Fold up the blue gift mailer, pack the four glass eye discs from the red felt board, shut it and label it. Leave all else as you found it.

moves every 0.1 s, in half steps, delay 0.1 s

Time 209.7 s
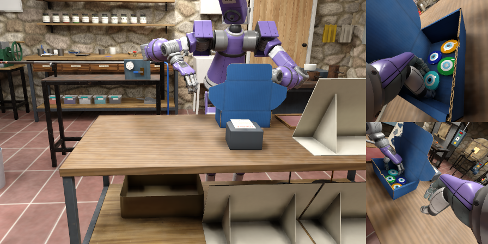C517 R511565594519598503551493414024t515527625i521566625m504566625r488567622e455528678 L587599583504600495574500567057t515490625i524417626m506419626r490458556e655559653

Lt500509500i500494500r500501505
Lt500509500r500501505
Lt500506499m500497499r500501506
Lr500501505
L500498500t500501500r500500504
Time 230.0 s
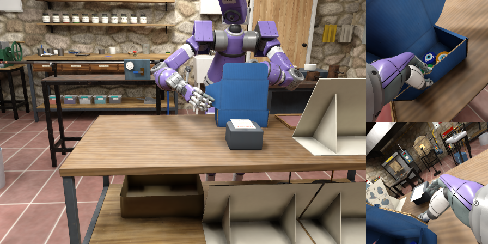C517 R530571566589538476474500403074t515504625i521592625m504592625r488593622e468553672 L576593605500599512520488597000t519462624i527449625m504451624r487452622e648561652

R527482530501488499500t501495499
R538486521501478499500t502493499 L506510494t502470485i499513494
R547492510500474500500t502491499
R551498500500474500500t503489499
R552502493500478500500t504489499
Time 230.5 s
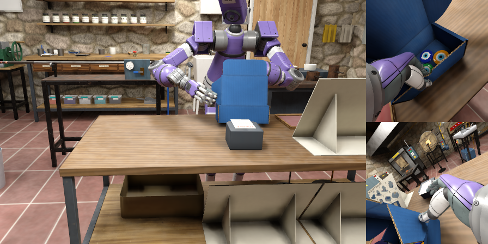C517 R538568572592538490489500401072t513506624i521592625m504592625r488593622e470555670 L575594605500599512520488597000t516461624i518448624m504450624r487452622e649561652

R551506486499486499500t504491499 Lt502470485r501504498
R544508482e526508472
R541510482500502500500t502499500
R531508483t501502501
R517506492t500503501
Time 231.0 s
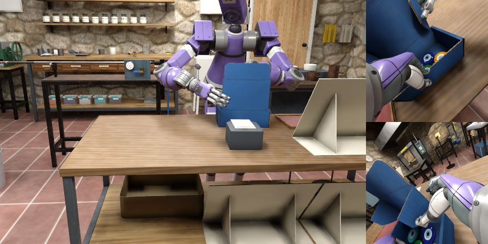C517 R550569569593538497497500400083t517495623i521592625m504592625r488593622e477557663 L576593604500599512520488597000t515460623i518447625m504449624r487452622e649561652

Rt499504501
Rt499505501
Rt499506501
Rt498502500i500493500m500494500r500495500
Ri500488500m500489500r500489500
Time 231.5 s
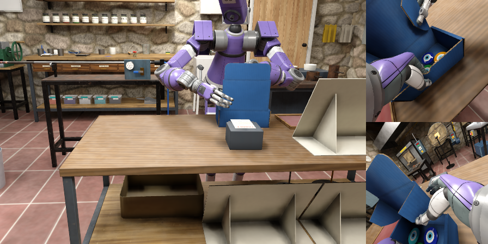C517 R551570569593538497496500400079t517498624i521592625m504592625r488593622e477557663 L576593604499599512520489597000t515460623i518447625m504449624r487452622e649561652

Ri500487500m500488500r500488500 Lt502472486i502515493
Ri500487500m500488500r500488500
Ri500488500m500488500r500488500
Ri500488500m500488500r500488500
Ri500488500m500488500r500488500
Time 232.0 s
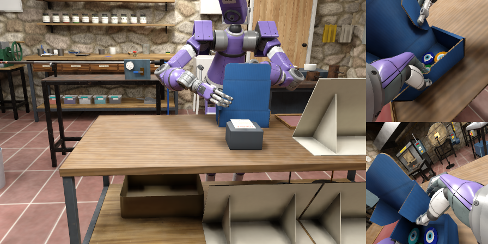C517 R551570569593538497496500400062t515497624i521574625m504575625r488576622e477557663 L576593604500599512520489597000t516460623i522447625m504449624r487452622e649561652

R501502499i500489500m500488500r500488500
Rt500511501i500499499m500501499r500496500
Rm500504499
Rt500514500i500500499m500501499r500499500
Rr500497500
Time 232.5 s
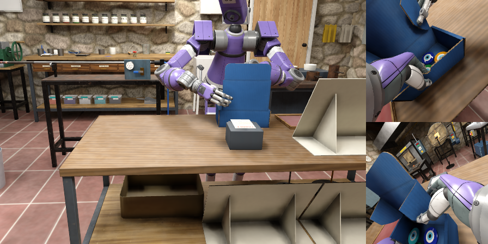C517 R551570569593538496496500400047t516503625i521564625m504566625r488564622e477558663 L576593604500599512520489597000t516460623i522447625m504449624r487452622e649561652

Rr500496500
Rt499508500i499495500m500496500r500495500 Lt500472486i498515494r501504498
Rt499508500m500496500r500495500
Rt500508500i500495500m500495500r500495500
Rt500508500i500495500m500495500r500495500
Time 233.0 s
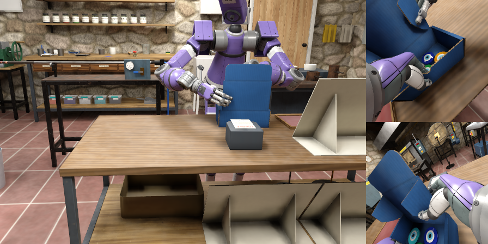C517 R551570569593538496496500400032t515513624i520558624m504561624r488557622e477558663 L576593604500599512520489597000t516460623i520447625m504449624r487452622e649561652

Rt500508499i500495500m500495500r500495500
Rt500508499i500494499m500495500r500495500
Rt500510499i500493499m500495500r500495499
R501502499t500510499i500492499m500495500
Rt501511498i499492498m500495499
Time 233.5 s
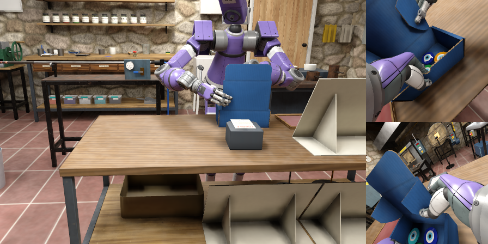C517 R551570569593538496496499400018t515520624i521552625m504553625r487550622e477558663 L576593604499599512520489597000t516460623i520447625m504449624r487452622e649561652

R501502499t501512498i499491498m500495499r501497499
R501502499t501512498i499491497m500495499
R501504499t501512498i499491496m500495499
Rt500511498m500495499
R503504500t500508499i500497499m500497500r500501500
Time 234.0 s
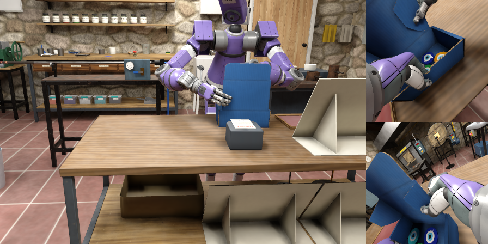C517 R551570569593538496496499400004t516527624i520544623m504546624r488547621e477558663 L576593604499599512520489597000t516460623i520447625m504449624r487452622e649561652

Rt500507499m500499500
Rt500506499i501499499
Rt500504499r499501500
R504506499t500503500i500499500
Rt500502500m500500501
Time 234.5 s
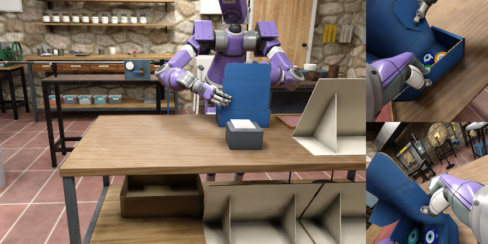C517 R551570569593538496496499400005t516525624i521544623m504546624r488549621e478558663 L576593604499599512520489597000t516460623i520447625m504449624r487452622e649561652

Rt499502500i500501501r500501501 Lt499472486r501505497
R506504500
R506504500
hold
R503504500t500501500r500499500
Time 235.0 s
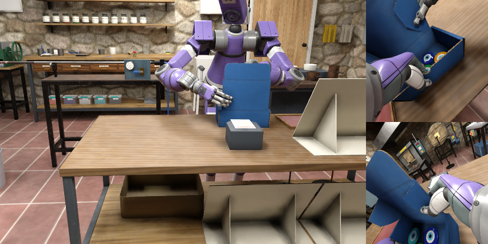C517 R552570569593538496496500400006t515525624i521546624m504546626r487550622e478558663 L576593604499599512520489597000t515460623i520447625m504449624r487453621e649561652

hold
R503504497i501500500
hold
hold
R503502500i499500500
hold
